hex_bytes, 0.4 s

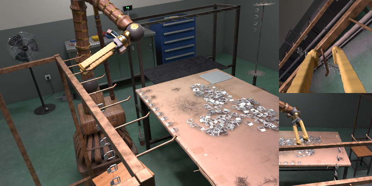R -302 341 1001, -78 32 -53, -22 65 73, 40. Camera 1625, -5 45 89, 99 12 0

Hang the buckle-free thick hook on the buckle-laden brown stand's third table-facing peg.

8057FF59A800800800B73
